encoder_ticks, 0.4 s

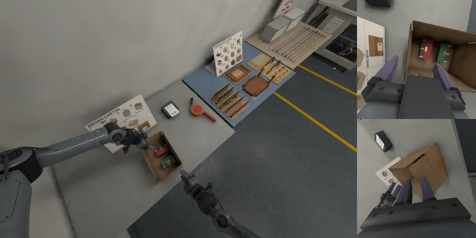R joints -20 32 -53 113 16 -28 -61, 274 -27 223, 59 47 -65, -70 -9 -71, 26. L joints 62 46 -101 92 -39 -13 69, 473 196 225, 18 -29 -94, -84 -54 0, 94. Torso joints 761. Base. Head 0 63. Camera 223 0 1034, 45 0 -89, 0 -100 0
1821,2413,1447,3339,2233,1727,1350,26,2759,2573,897,3091,1607,1900,2829,94,761,0,0,2048,2047,2766

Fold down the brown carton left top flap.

1873,2290,1359,3191,2367,1741,1088,26,2758,2572,898,3091,1608,1900,2829,94,761,0,0,2048,2047,2766
